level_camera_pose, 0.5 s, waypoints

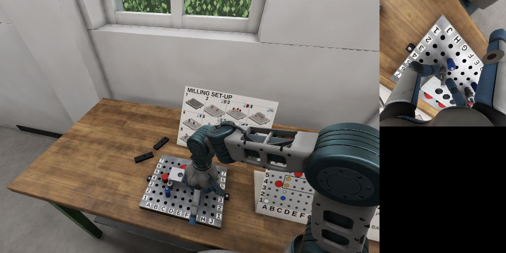R 38 612 316, 0 100 0, -97 0 24, 28, tips 0 -24 157, 123 0 139, 0 23 157, -122 0 139. Base. Head 14 43. Camera 1552, 0 68 73, 100 0 0
R510653329500600500403500524028t500500500i500500500m500500500r500500500 B500500500 E500500

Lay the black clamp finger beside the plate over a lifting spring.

R510636329500600500403500524040t500494500i501500499m500506500r498500499 E499500
